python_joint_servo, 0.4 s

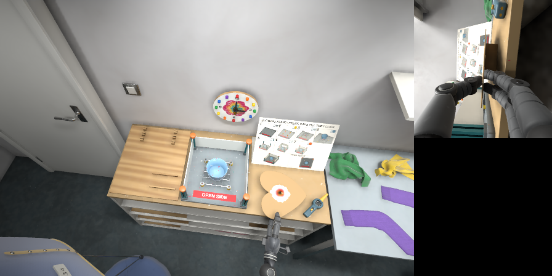R joints 47 60 -117 79 68 -3 -100, 782 -527 45, 96 26 0, 0 0 -100, 0, tips 0 -10 176, 15 9 178, -15 9 177. Torso joints 861. Base. Camera 335 -393 1312, 44 28 -85, 53 -85 0
arm.servo_j([0.822, 1.041, -2.041, 1.374, 1.180, -0.057, -1.751])
arm.gripper.move(0.000)
arm.move_thumb(0.000, -0.010, 0.176)
arm.move_index(0.015, 0.009, 0.178)
arm.move_middle(-0.015, 0.009, 0.177)
torso.move(0.861)
base.move(0.000, 0.000, 0.000)

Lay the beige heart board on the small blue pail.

arm.servo_j([0.834, 1.067, -2.030, 1.416, 1.184, -0.050, -1.771])
arm.move_thumb(0.000, 0.021, 0.158)
arm.move_index(0.015, -0.015, 0.165)
arm.move_middle(-0.015, -0.014, 0.166)
